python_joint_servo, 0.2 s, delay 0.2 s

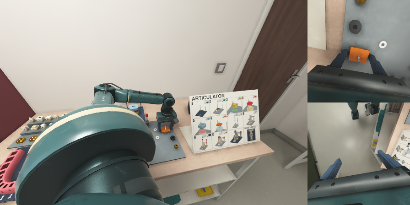R joints 137 37 -105 100 -51 98 -119, 389 -148 372, 0 0 -100, 0 100 0, 110. L joints 30 82 -44 107 80 -79 94, 368 438 30, -1 0 -100, -95 32 0, 68. Torso joints 424. Base. Head 60 32. Camera 74 77 513, 42 73 -53, 86 -50 0
right.servo_j([2.385, 0.639, -1.828, 1.739, -0.898, 1.715, -2.078])
right.gripper.move(0.110)
left.servo_j([0.528, 1.433, -0.768, 1.868, 1.390, -1.387, 1.643])
left.gripper.move(0.068)
torso.move(0.424)
base.move(0.000, 0.000, 0.000)
head.move(1.044, 0.564)

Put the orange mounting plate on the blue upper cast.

left.servo_j([0.527, 1.433, -0.769, 1.875, 1.379, -1.384, 1.652])
left.gripper.move(0.046)
head.move(1.042, 0.564)
